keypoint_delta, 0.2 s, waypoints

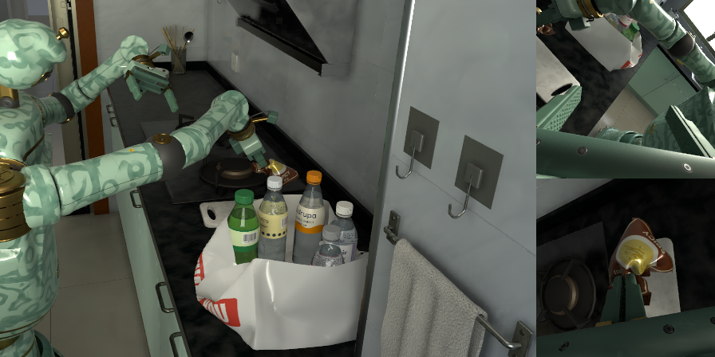R 10 569 1377, 40 82 41, 36 27 -89, 3. L -275 428 1421, 42 45 -79, -68 -43 -60, 110. Camera 729, 2 41 91, 100 -5 0

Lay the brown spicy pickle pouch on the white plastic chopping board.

R493517501503500496500498504 L500500500
